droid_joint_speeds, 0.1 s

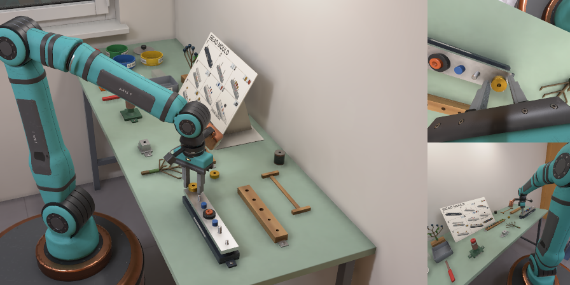R joints 33 -12 124 0 68 -73, 435 -243 66, 0 -1 -100, -64 76 -1, 39. Camera 130 -1571 1050, 23 82 -52, 97 -26 1

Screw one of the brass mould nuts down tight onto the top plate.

[-0.01, -0.01, 0.00, -0.03, -0.03, -2.08, 0.64]
